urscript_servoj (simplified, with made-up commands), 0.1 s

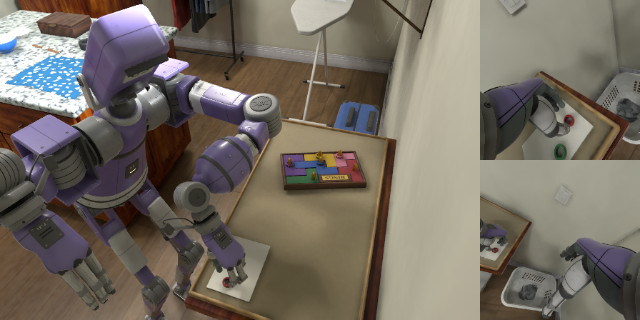R joints 117 87 -42 125 -86 99 -143, 378 -338 299, 0 0 -100, 100 0 0, 96, tips 15 -12 123, 21 106 124, 4 106 125, -13 107 122. L joints 121 9 -100 106 54 -82 97, 479 -97 57, -1 0 -100, -99 11 1, 34, tips 15 -22 125, 24 -71 126, 6 -71 125, -10 -40 66. Torso joints 409. Base. Camera 818 -436 854, -47 58 -67, 81 59 -5
right: servoj([2.0342, 1.5204, -0.7398, 2.1821, -1.5043, 1.7201, -2.4890])
right: rq_move(0)
right: set_thumb([0.015, -0.012, 0.123])
right: set_index([0.021, 0.106, 0.124])
right: set_middle([0.004, 0.106, 0.125])
right: set_ring([-0.013, 0.107, 0.122])
left: servoj([2.1201, 0.1582, -1.7521, 1.8539, 0.9341, -1.4344, 1.6865])
left: rq_move(165)
left: set_thumb([0.015, -0.022, 0.125])
left: set_index([0.024, -0.071, 0.126])
left: set_middle([0.006, -0.071, 0.125])
left: set_ring([-0.010, -0.040, 0.066])
set_torso([0.409])
set_base([0.000, 0.000, 0.0000])

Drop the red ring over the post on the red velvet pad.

right: servoj([2.0322, 1.5222, -0.7413, 2.1832, -1.5048, 1.7175, -2.4890])
left: servoj([2.1080, 0.1600, -1.7601, 1.8551, 0.9166, -1.4277, 1.6937])
left: set_ring([-0.010, -0.040, 0.065])
set_base([0.000, 0.000, -0.0001])
